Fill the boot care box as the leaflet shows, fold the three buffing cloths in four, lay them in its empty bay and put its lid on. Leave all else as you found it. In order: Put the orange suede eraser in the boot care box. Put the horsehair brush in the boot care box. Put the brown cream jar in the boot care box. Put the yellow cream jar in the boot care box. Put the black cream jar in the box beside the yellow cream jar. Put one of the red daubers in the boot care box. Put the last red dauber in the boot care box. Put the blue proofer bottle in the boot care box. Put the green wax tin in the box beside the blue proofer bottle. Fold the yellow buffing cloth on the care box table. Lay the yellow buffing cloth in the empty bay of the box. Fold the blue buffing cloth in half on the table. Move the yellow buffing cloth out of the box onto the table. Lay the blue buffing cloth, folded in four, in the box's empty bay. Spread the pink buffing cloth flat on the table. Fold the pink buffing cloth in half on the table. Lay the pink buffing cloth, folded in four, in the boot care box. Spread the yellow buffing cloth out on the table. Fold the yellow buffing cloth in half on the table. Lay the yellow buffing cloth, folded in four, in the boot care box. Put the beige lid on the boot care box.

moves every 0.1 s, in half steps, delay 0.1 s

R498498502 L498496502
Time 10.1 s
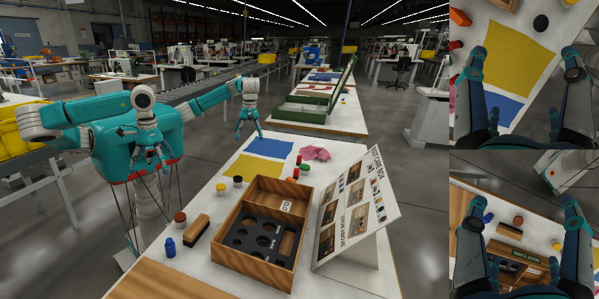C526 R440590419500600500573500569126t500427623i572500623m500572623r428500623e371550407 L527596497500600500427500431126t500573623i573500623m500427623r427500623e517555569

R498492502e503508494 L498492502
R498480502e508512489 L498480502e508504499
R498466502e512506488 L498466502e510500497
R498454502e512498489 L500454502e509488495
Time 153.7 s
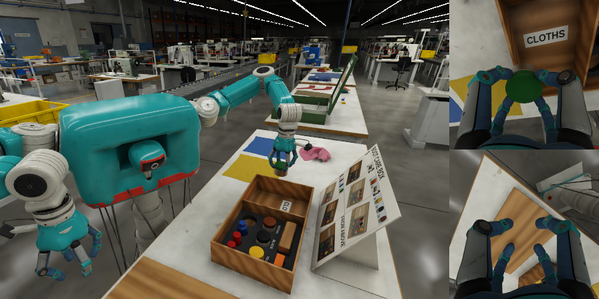C526 R422602335500600500557500582048t500470623i531500623m500531623r469500623e351546323 L552611446498600503514504401048t500530623i531500623m500469623r469500623e548543514

L437496431502490500500e544544431
L439498429502490502500e540538419
L439498427500490502500e534540412
L439496431500490500500e527538407
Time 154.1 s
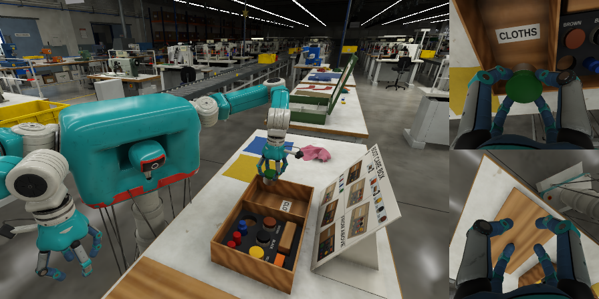C526 R422602335500600500557500582048t500470623i531500623m500531623r469500623e351546323 L539611430497600504521505402048t500530623i531500623m500469623r469500623e557552497

L441498433500490500500
L444500436500490502500
L453508449502490502500
L461518460500492500500
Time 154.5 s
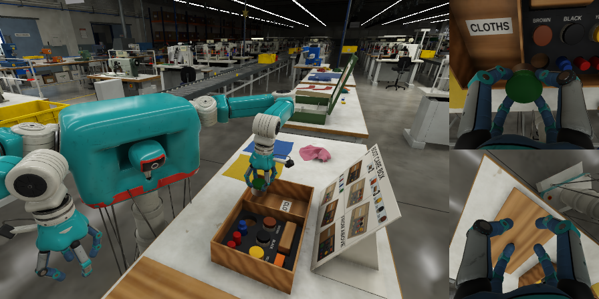C526 R422602335500600500557500582048t500470623i531500623m500531623r469500623e351546323 L526611416496600505528506404048t500530623i531500623m500469623r469500623e560559478

L471528474
L482534485
L491538495
L494540499500500500500
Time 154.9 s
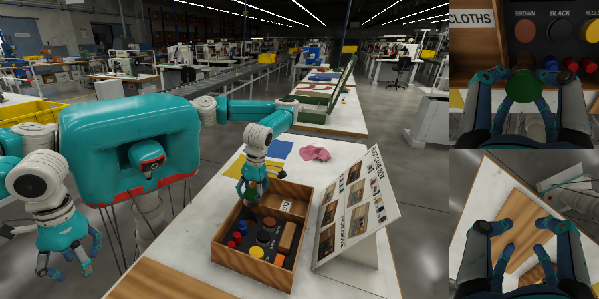C526 R422602335500600500557500582048t500470623i531500623m500531623r469500623e351546323 L521618411496600505530506405048t500530623i531500623m500469623r469500623e560564471

L496542501
L495540503
L497540506
L497538504
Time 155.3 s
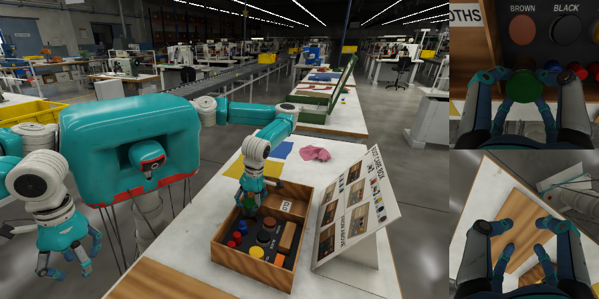C526 R422602335500600500557500582048t500470623i531500623m500531623r469500623e351546323 L520628411496600505531506405048t500530623i531500623m500469623r469500623e559570471

L498530502
L498520502
hold
hold
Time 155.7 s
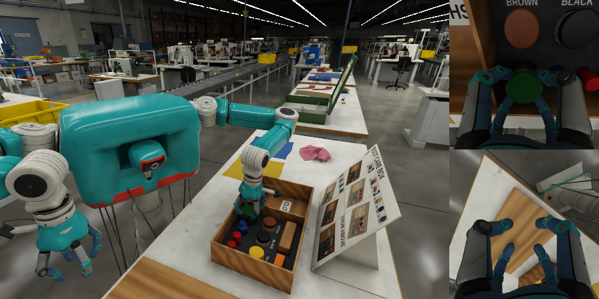C526 R422602335500600500557500582048t500470623i531500623m500531623r469500623e351546323 L520634411496600505531506405048t500530623i531500623m500469623r469500623e559573471

L500496502
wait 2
L500500502
L500502502
L500502502
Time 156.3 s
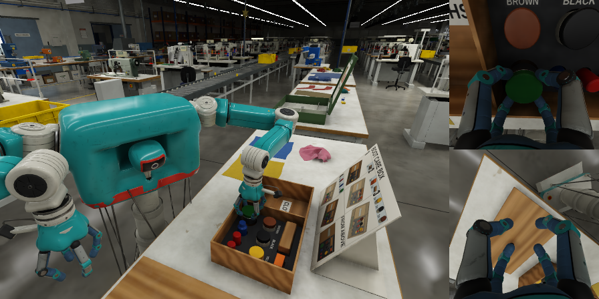C526 R422602335500600500557500582048t500470623i531500623m500531623r469500623e351546323 L520635412496600505531506405048t500530623i531500623m500469623r469500623e559573471

L500502502
L500502502
L500502502
hold
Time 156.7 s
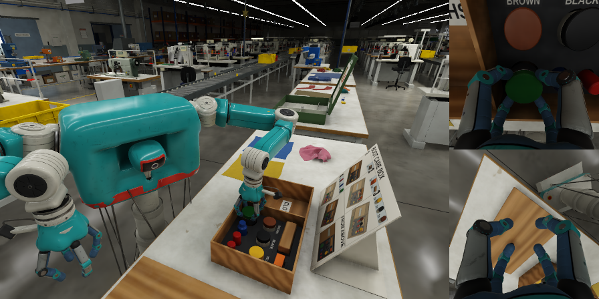C526 R422602335500600500557500582048t500470623i531500623m500531623r469500623e351546323 L520636412496600505531506405048t500530623i531500623m500469623r469500623e559573471

hold
hold
L498500500
L498502500
L498504502
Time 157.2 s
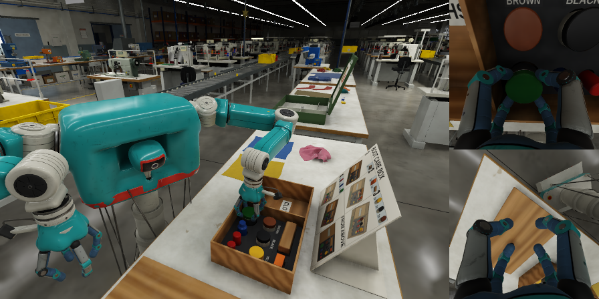C526 R422602335500600500557500582048t500470623i531500623m500531623r469500623e351546323 L520636412496600505531506405048t500530623i531500623m500469623r469500623e559574471

L500504502
L500504502
L498504500
L498504500
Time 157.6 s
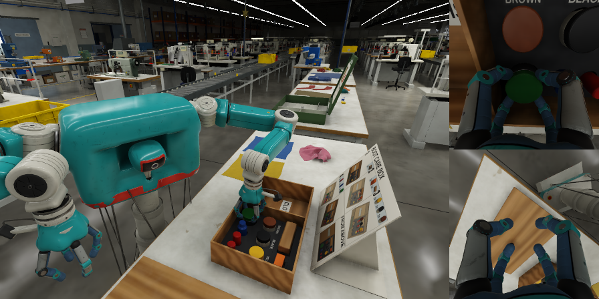C526 R422602335500600500557500582048t500470623i531500623m500531623r469500623e351546323 L520638412496600505531506405048t500530623i531500623m500469623r469500623e559575471

L500506502
L500506502
L498504502
hold
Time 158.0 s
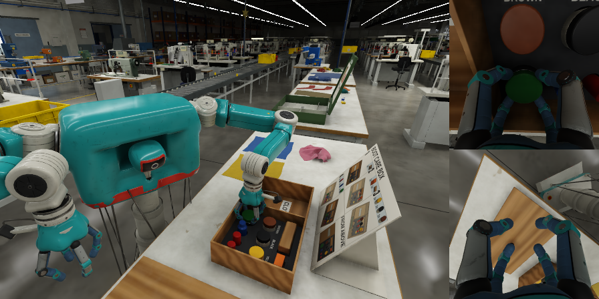C526 R422602335500600500557500582048t500470623i531500623m500531623r469500623e351546323 L520640412496600505531506405048t500530623i531500623m500469623r469500623e559576471

hold
Li483501494m499516495r516501494
Li483501494m499516495r516501494
Lt500491497i487501496m499512496r512501496
L500498502t500497499i496500499m500504499r504500499
Lt500501500i501500500m500499500r499500500
Lt500502500i502500500m500498500r498500500
L498498500t500503500i503500500m500497500r497500500
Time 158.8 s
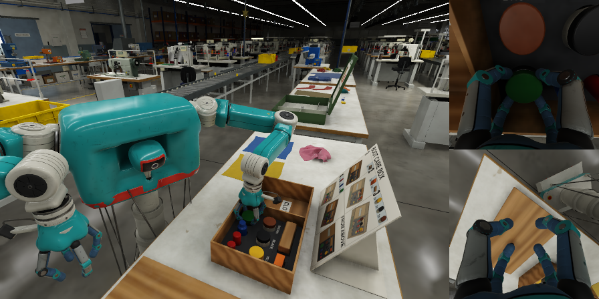C526 R422602335500600500557500582048t500470623i531500623m500531623r469500623e351546323 L520640412496600505531506405052t500532623i533500623m500467623r468500623e559576471

Lt500503500i503500500m500497500r497500500
hold
Lt500502500i502500500r498500500
L500498502m500499500
hold
Lr499500500
L500496502
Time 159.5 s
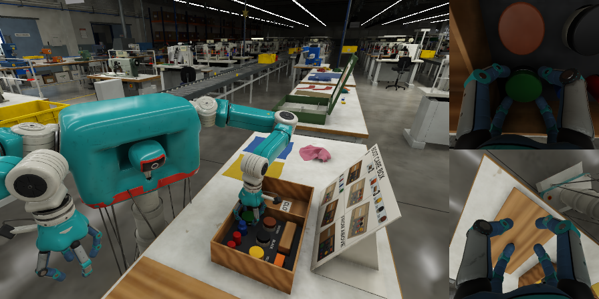C526 R422602335500600500557500582048t500470623i531500623m500531623r469500623e351546323 L520640412496600505531506405058t500536623i536500623m500464623r464500623e559576471

L500488502m500499500
L500480500
L500474500
L500472500t500496500i496500500m500504500r504500500
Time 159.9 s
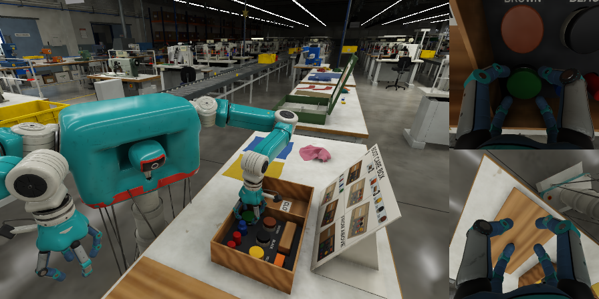C526 R422602335500600500557500582048t500470623i531500623m500531623r469500623e351546323 L520637412496600505531506405059t500536623i536500623m500464623r464500623e559574471

L500468498t500497499i495500499
L500464498t500493498i490500497m500510498r510500498e503476496
L502452498t500499500i499500500m500501500r501500500
L504442501t500496500i495500499m500505499r505500499
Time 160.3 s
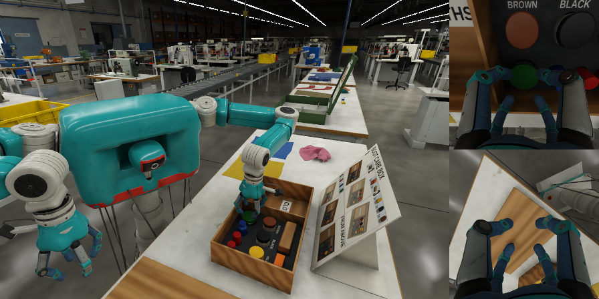C526 R422602335500600500557500582048t500470623i531500623m500531623r469500623e351546323 L520629411496600505531506405047t500531622i529500622m500470622r470500622e559569471

L507432505500504500500t500500501i500500501m500501501r501500501
L512428514500510500500t500497501i497500501m500503501r503500501
L515436522498518500500t500501501i501500501m500499501r499500501
L520446531496528497500t500495499i494500499m500506499r506500499
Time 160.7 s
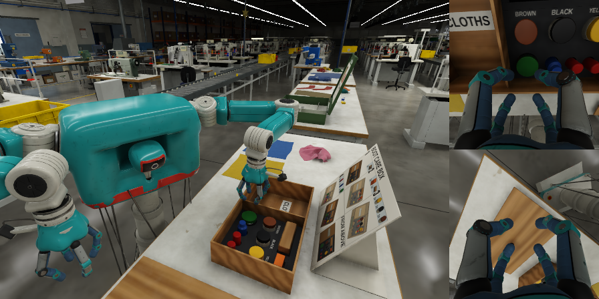C526 R422602335500600500557500582048t500470623i531500623m500531623r469500623e351546323 L522617413496600505526505403044t500529623i528500623m500472623r472500623e560563473

L523452538496532497500t500497500i498500500m500502500r502500500
L525454540496534499500t500496499i495500499m500505499r505500499
L523458538498532500500t500500501i501500501m500499501r499500501
L521462535498528498500
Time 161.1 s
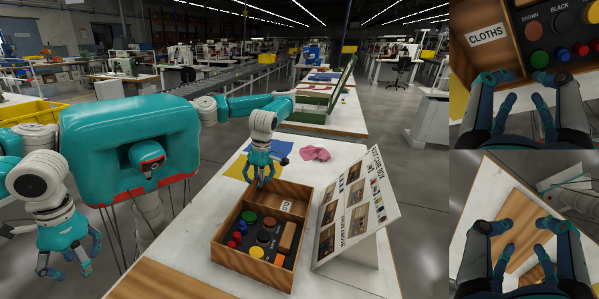C526 R422602335500600500557500582048t500470623i531500623m500531623r469500623e351546323 L528606421499600502499502400038t500526623i525500622m500475622r475500623e559554487

L518466529498524498500
L515472524498518500500r499500500
L510480517498512500500
L507488511500508500500
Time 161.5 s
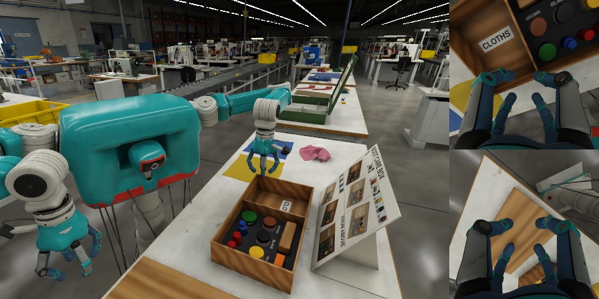C526 R422602335500600500557500582048t500470623i531500623m500531623r469500623e351546323 L532601426500600500486500401040t500527623i526500623m500473623r473500623e557550493

L503494505500504500500
hold
hold
hold
B500500498
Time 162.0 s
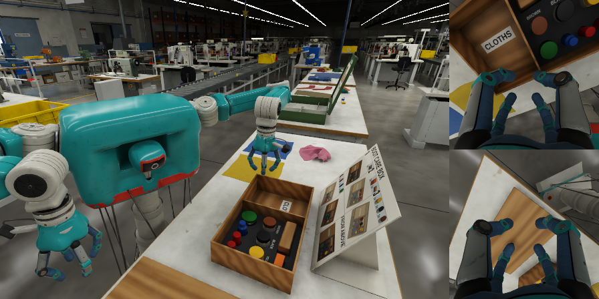C526 R422602335500600500557500582048t500470623i531500623m500531623r469500623e351546323 L532600427500600500483500401040t500527623i526500623m500473623r473500623e557549495

B498500492
B496500482
B494500473
R495496503 B492499464
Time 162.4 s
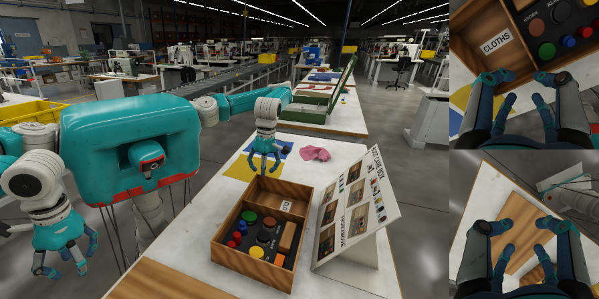C526 R417602337500600500560500580048t500470623i531500623m500531623r469500623e345546328 L531600424500600500479500402040t500527623i526500623m500473623r473500623e558549491

B489498456
B488497448
L498498500500502500500 B487496438
R498498500 L498498498 B485495430
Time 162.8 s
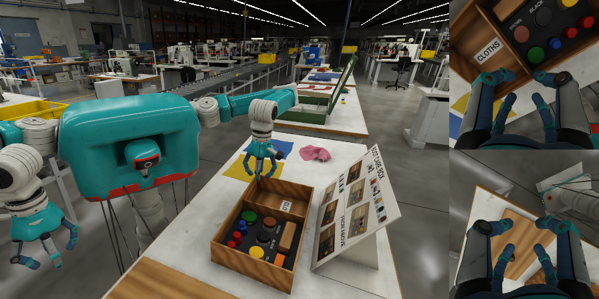C526 R401602343500600500570500571048t500470623i531500623m500531623r469500623e329546343 L526600415500600500466500406040t500527623i526500623m500473623r473500623e561549478

B483494420
B482493411
L500498500 B482491401
R498498500 L498498498 B482490394
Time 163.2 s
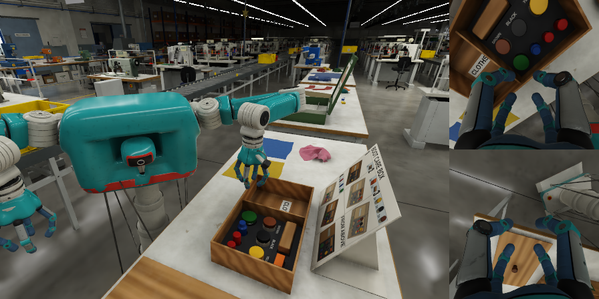C526 R383602354500600500580500560048t500470623i531500623m500531623r469500623e315546361 L518600405500600500452500412040t500527623i526500623m500473623r473500623e563549464

R498498500500502500500 B481489390
B480487390
R500498500 B480485391
B481483392
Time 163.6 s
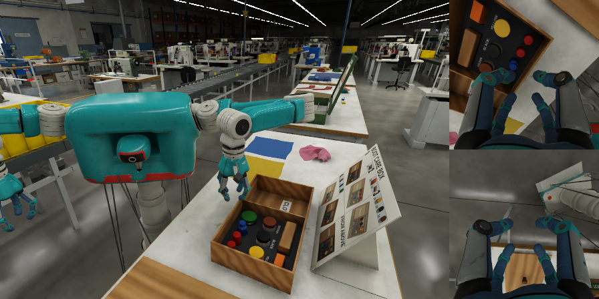C526 R358602374500600500593500536048t500470623i531500623m500531623r469500623e292546403 L500600388500600500431500428040t500527623i526500623m500473623r473500623e559549431

B481481393
B481480395
B481477401
B482475407
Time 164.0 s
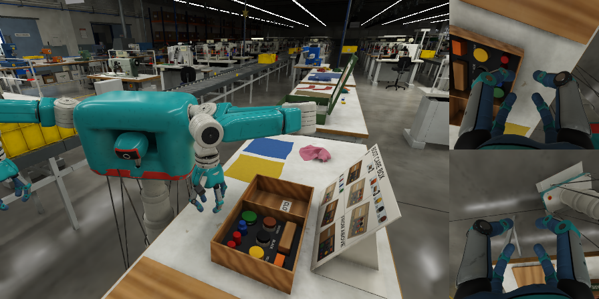C526 R341602395500600500599500515048t500470623i531500623m500531623r469500623e283546438 L484600377500600501416500445040t500527623i526500623m500473623r473500623e550549406

B484473413
B485472419
B486470430
B488468440
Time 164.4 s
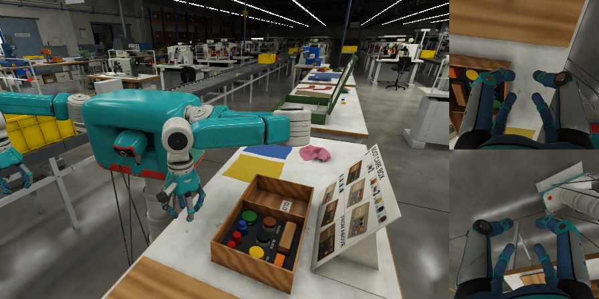C526 R333602410500600500600500500048t500470623i531500623m500531623r469500623e282546459 L471600372500600501409500458040t500527623i526500623m500473623r473500623e542549393

B490467450
R500498498500498500500 L500498500 B492465465
R502498498 B494464477
B493463487
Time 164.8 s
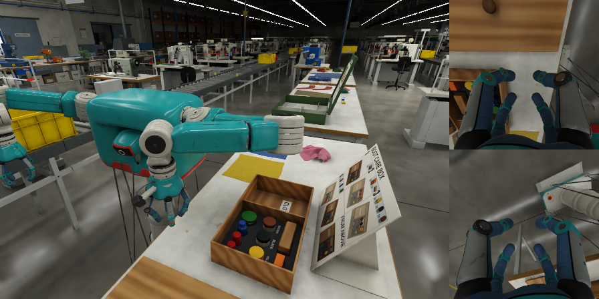C526 R328602420500600500600500491048t500470623i531500623m500531623r469500623e282546476 L462600369500600501406500467040t500527623i526500623m500473623r473500623e534549381

B487463492
B479464485
B471465478
R501496504 B464466477
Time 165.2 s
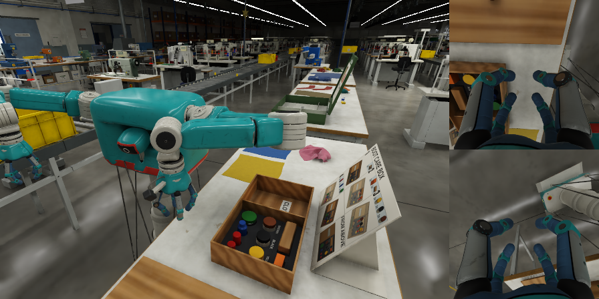C526 R333602426500600500600500494048t500470623i531500623m500531623r469500623e286546481 L468600378500600501407500464040t500527623i526500623m500473623r473500623e540549392

B457467477
B451468477
B445469476
B440470476
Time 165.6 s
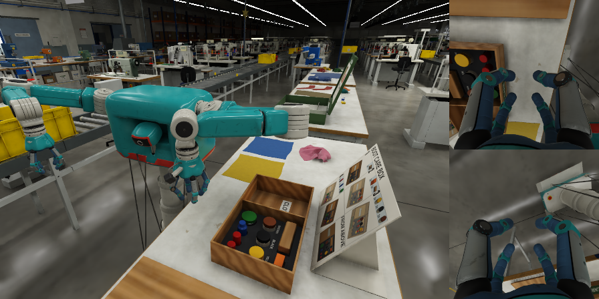C526 R341602444500600500600500494048t500470623i531500623m500531623r469500623e294546499 L476600397500600501407500464040t500527623i526500623m500473623r473500623e548549411

B435472476
B432473476
B429474476
B429475476
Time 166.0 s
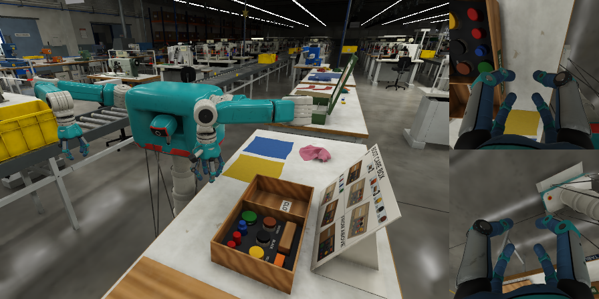C526 R353602471500600500600500494048t500470623i531500623m500531623r469500623e306546526 L488600423500600501407500464040t500527623i526500623m500473623r473500623e560549437

B430477476
B430478475
B432479475
B435480475
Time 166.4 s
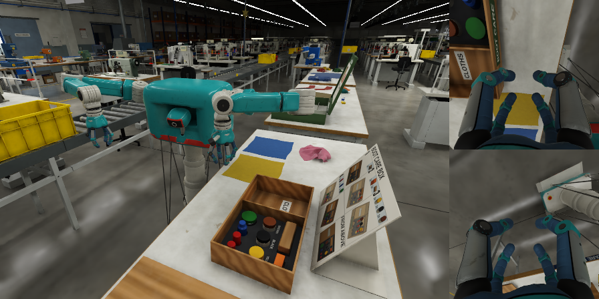C526 R365602499500600500600500494048t500470623i531500623m500531623r469500623e318546553 L501600451500600501407500464040t500527623i526500623m500473623r473500623e572549465

B441481475
L500498498 B446482475
B452483475
B459484475
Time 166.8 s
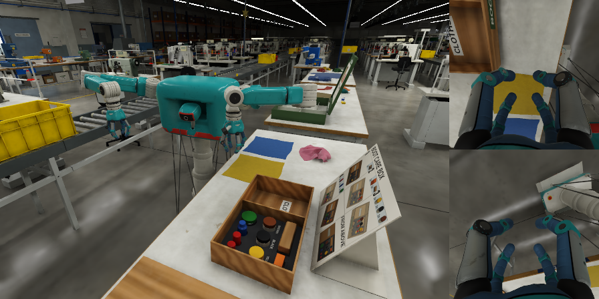C526 R375602520500600499600500494048t500470623i531500623m500531623r469500623e328546575 L510600473500600500407500464040t500527623i526500623m500473623r473500623e581549486

B466484475
B474485475
B483485475
B491485475
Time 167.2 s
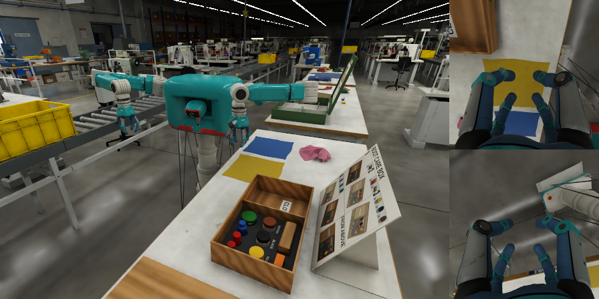C526 R379602530500600499600500494048t500470623i531500623m500531623r469500623e332546584 L515599483500600500407500464040t500527623i526500623m500473623r473500623e586549496

hold
hold
R502498498 L502500498500498500500
R506496501
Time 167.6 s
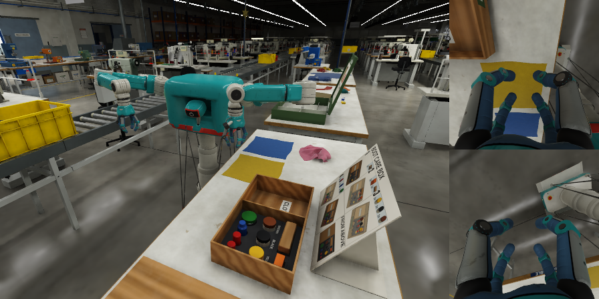C526 R377603535500600500599500489048t500470623i531500623m500531623r469500623e333546592 L511600481500600501405500468040t500527623i526500623m500473623r473500623e583549492

hold
hold
hold
hold
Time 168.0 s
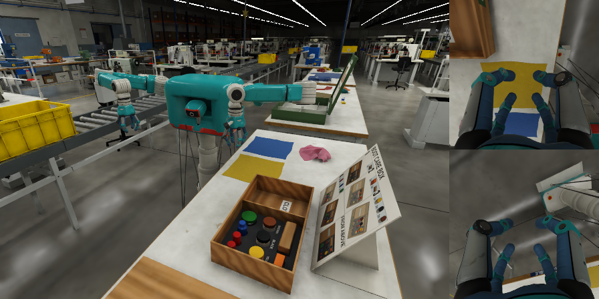C526 R378602535500600500599500489048t500470623i531500623m500531623r469500623e333546592 L511600481500600500405500468040t500527623i526500623m500473623r473500623e583549493

L502496502
B500500500
L500498500 B500500502
B501500507
